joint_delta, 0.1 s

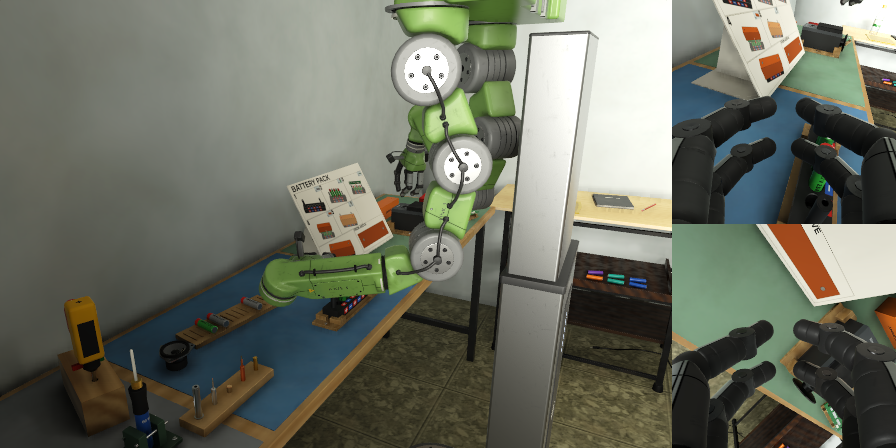R joints 41 -23 41 112 54 -140 54, 357 -434 216, 26 -22 -94, 72 -61 34, 14, tips 18 -15 147, 18 15 146, -18 15 147, -18 -15 146. L joints 24 -23 23 83 118 -121 38, 382 66 138, 24 -95 -22, -96 -27 11, 13, tips 18 16 145, 18 -13 145, -18 -14 145, -18 14 145. Torso joints 788. Base. Camera -221 1023 599, 48 -82 -30, -87 -50 -2

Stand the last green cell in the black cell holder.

R500500500500500500500501t500500500i500500500m500500500r500500500 L503526551519368537648506t500502501i500496502m500496502r500503501 B500500500
